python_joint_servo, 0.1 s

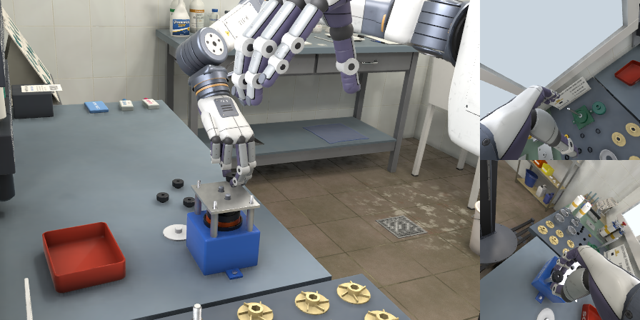R joints 101 58 -115 99 -49 59 105, 483 -227 137, 0 0 -100, -14 99 0, 23, tips 15 28 125, 24 66 126, 6 66 125, -10 40 66, -22 39 59. L joints 103 35 -73 101 71 -96 62, 572 116 391, 0 0 -100, -100 0 0, 96, tips 15 12 123, 21 -106 124, 4 -106 125, -13 -107 122, -28 -104 102. Torso joints 742. Base. Camera 819 528 505, -39 -84 -38, -92 39 6
right.servo_j([1.764, 1.020, -2.008, 1.730, -0.864, 1.026, 1.835])
right.gripper.move(0.023)
right.move_thumb(0.015, 0.028, 0.125)
right.move_index(0.024, 0.066, 0.126)
right.move_middle(0.006, 0.066, 0.125)
right.move_ring(-0.010, 0.040, 0.066)
right.move_little(-0.022, 0.039, 0.059)
left.servo_j([1.797, 0.608, -1.272, 1.758, 1.244, -1.678, 1.081])
left.gripper.move(0.096)
left.move_thumb(0.015, 0.012, 0.123)
left.move_index(0.021, -0.106, 0.124)
left.move_middle(0.004, -0.106, 0.125)
left.move_ring(-0.013, -0.107, 0.122)
left.move_little(-0.028, -0.104, 0.102)
torso.move(0.742)
base.move(0.000, 0.000, 0.000)

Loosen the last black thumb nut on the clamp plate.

right.servo_j([1.758, 1.011, -2.001, 1.717, -0.856, 1.049, 1.802])
right.gripper.move(0.015)
right.move_thumb(0.015, 0.033, 0.125)
right.move_index(0.024, 0.060, 0.126)
right.move_middle(0.006, 0.061, 0.125)
right.move_little(-0.021, 0.039, 0.059)
